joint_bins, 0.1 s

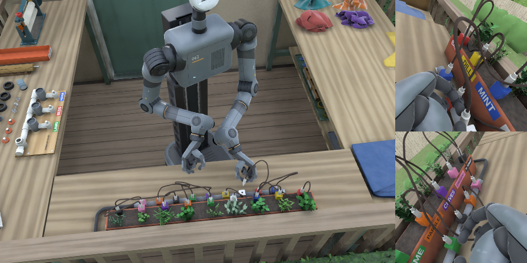R joints -16 13 -29 124 -45 -86 154, 470 -261 113, 85 -1 -53, -20 -93 -31, 8, tips 18 29 108, 25 64 109, 6 44 75, -13 40 66. L joints 20 1 -53 81 -37 -64 153, 599 -95 70, 64 -58 -50, -56 -80 22, 0, tips 17 -35 108, 25 -57 110, 6 -45 63, -14 -43 56. Torso joints 734. Base. Camera 1157 -603 1412, -54 28 -80, 49 87 -3

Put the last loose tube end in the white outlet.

128 128 128 128 128 128 128 21 128 128 128 128 128 128 128 128 128 128 128 128 128 127 128 127 128 128 128 0 128 128 128 128 128 128 128 128 128 128 128 128 128 128 128 128
